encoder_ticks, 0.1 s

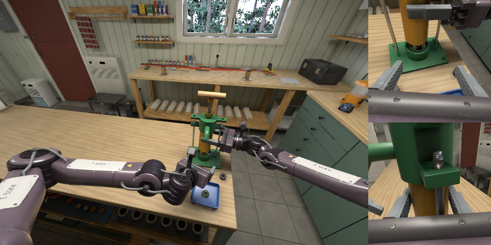R joints 76 40 -104 77 17 40 81, 627 -5 159, 22 97 -4, 98 -22 0, 58. L joints 69 43 -93 127 -19 -64 101, 501 2 111, 80 -31 -52, -36 -93 0, 90. Torso joints 743. Base. Camera 146 14 588, 79 13 -60, 16 -99 0
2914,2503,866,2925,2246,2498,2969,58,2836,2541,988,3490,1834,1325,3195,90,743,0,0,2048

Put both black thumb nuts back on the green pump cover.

2911,2506,872,2924,2251,2503,2973,48,2837,2541,985,3492,1837,1323,3194,90,744,0,0,2048
